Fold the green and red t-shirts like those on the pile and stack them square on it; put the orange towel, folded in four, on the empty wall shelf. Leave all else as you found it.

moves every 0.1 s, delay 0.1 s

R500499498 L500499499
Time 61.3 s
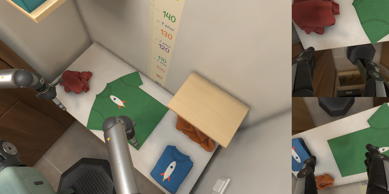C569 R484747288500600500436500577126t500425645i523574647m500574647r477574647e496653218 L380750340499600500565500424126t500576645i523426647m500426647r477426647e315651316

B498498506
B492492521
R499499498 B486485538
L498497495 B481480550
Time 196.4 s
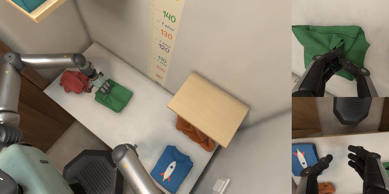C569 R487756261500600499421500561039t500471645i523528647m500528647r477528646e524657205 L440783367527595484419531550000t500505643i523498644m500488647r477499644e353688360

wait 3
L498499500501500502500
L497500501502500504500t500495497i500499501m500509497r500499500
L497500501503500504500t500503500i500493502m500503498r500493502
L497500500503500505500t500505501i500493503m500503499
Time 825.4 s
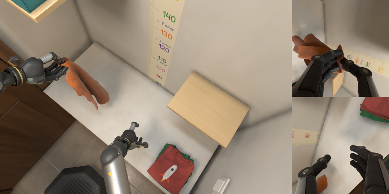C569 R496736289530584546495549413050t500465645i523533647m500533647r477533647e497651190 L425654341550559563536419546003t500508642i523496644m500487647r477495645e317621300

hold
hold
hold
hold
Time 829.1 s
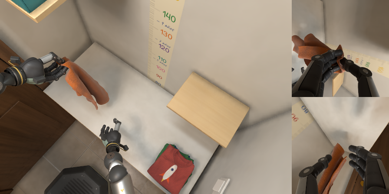C569 R462739299480560577435551444044t500468645i523530647m500530647r477530647e505675176 L425654340550559563536419546003t500508642i523496644m500487647r477495645e317621300

R482501510502503516500
R482501510502503516500
R482501509502502516500
R482501510502503516500t500501500i500499500
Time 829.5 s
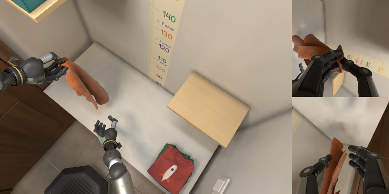C569 R454740304471552580422535448042t500469645i523529647m500529647r477529647e504682178 L425654341550559563536419546003t500508642i523496644m500487647r477495645e317621300

R482502510501503515500m500499500r500499500
R482501510501503515500t500501500
R482501511502503516500e494517511
R484501510502503515500
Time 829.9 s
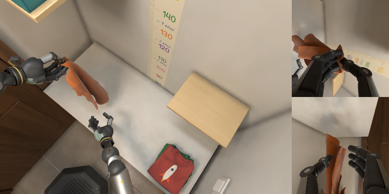C569 R446741309463543582413516453041t500470645i523529647m500529647r477529647e502689182 L425654341550559563536419546003t500508642i523496644m500487647r477495645e317620300

R487501508501502513500
R490500506501501509500
R494500503501501505500
hold
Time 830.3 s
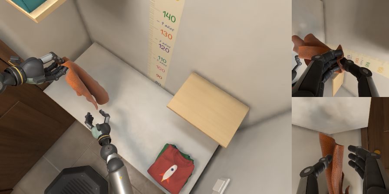C569 R441742313459535584411502455041t500470645i523528647m500529647r477528647e500695185 L425654341550559563536419546003t500508642i523496644m500487647r477495645e317621300

hold
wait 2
R499500502
R499501506t500502500i500498500m500498500r500498500
R497502510t500503500
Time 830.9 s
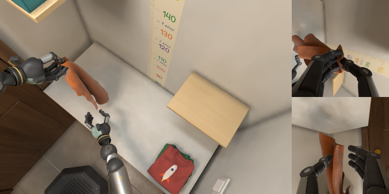C569 R441742314459534584410501456041t500470645i523528647m500529647r477528647e500696185 L425654340550559563536419546003t500508642i523496644m500487647r477495645e317621300

R496503512t500506498i500496499m500497499r500496499
R495503512t500502500i500498500m500498500r500498500
R495503512t500503500i500498500m500498500r500498500
R494504511t500499501m500500501 L499498498
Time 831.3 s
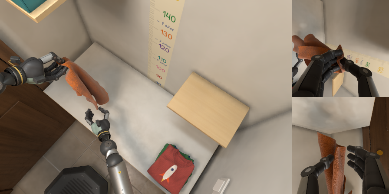C569 R439743319459534584410501456034t500474644i523525646m500526646r477525646e497698190 L425654341550559563536419546003t500508642i523496644m500487647r477495645e317621300

R493504511t500502500i500497500m500497500r500497500
R494503509t500502500i500498500m500498500r500499500
R495502505t500507498i500497499m500496499r500497499
R497501501t500502500i500499500m500498500r500499500
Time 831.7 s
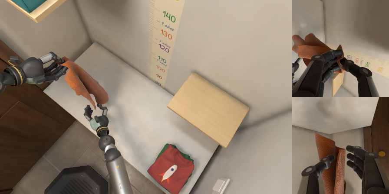C569 R437745324459534584410501456031t500475645i523523646m500524647r477523646e495699195 L425654341550559563536419546003t500508642i523496644m500487647r477495645e317620300

R498500499t500503500i500498500m500498500r500498500
Rt500498501i500500501r500500501
R500499499
hold
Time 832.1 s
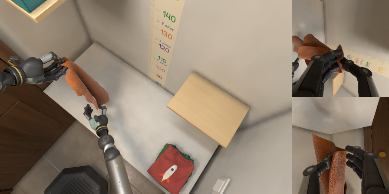C569 R436746325459534584410501456026t500478644i523522646m500522646r477522646e494700196 L425654340550559563536419546003t500508642i523496644m500487647r477495645e317620300

hold
hold
R500499499
hold
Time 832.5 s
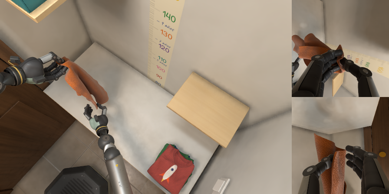C569 R436746325459534584410501456027t500476645i523522647m500522646r477523647e494700196 L425654341550559563536419546003t500508642i523496644m500487647r477495645e317620300

hold
hold
Rt500502500i500497499m500498500r500497499
Ri500498499m500499499r500498499
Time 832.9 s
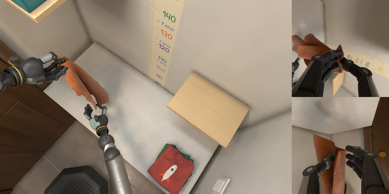C569 R436746325459534584410501456027t500476645i523522647m500522646r477523647e494700196 L425654341550559563536419546003t500508642i523496644m500487647r477495645e317620300

Rt500500501i500499500m500500501r500499500
Rt500500501m500501500
Rt500506498i500497499m500497499r500497499
Rt500502500i500498500m500498500r500498500
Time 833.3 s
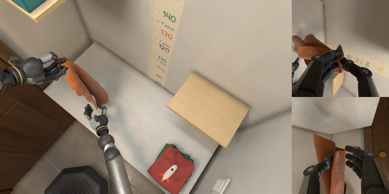C569 R436746325459534584410501456026t500477645i523521647m500521647r477521647e494700196 L425654341550559563536419546003t500508642i523496644m500487647r477495645e317620300

Rt500504499m500498500
Rt500499501i500501501m500501501r500501501
Rt500502500i500497500m500498500r500497500
Rt500503499i500498499r500498499
